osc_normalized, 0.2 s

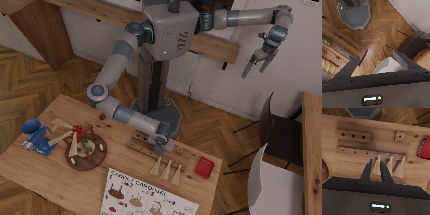R 625 -319 123, -4 4 -100, 77 64 -1, 28. L 500 318 405, 0 0 -100, 0 100 0, 128. Base. Camera 1006 -607 1185, -50 33 -80, 44 89 10

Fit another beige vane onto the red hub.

[0.014, 0.024, -0.119, 0.000, -0.012, 0.010, 0.56, 0.000, 0.000, 0.000, 0.000, 0.000, 0.000, -1.00, 0.000, 0.000, 0.000]
